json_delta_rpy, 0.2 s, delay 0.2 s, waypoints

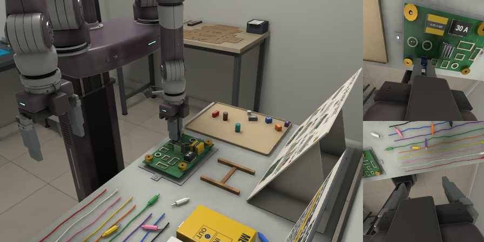R 299 -428 244, 0 1 -100, 0 -100 -1, 94. L 305 -26 50, 0 0 -100, -1 -100 0, 14. Base. Camera 833 -740 606, -50 71 -50, 82 57 -2

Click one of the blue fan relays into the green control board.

{"right": {"position": {"x": -0.2, "y": 0.2, "z": -0.3}, "rotation": {"roll": -0.4, "pitch": -0.1, "yaw": 0.0}}, "left": {"position": {"x": 0.5, "y": 0.2, "z": -8.4}, "rotation": {"roll": -0.1, "pitch": 0.0, "yaw": 0.0}, "grip": 0.00}, "base": {"forward": 0.5, "left": -0.2, "turn_left": 0.0}}
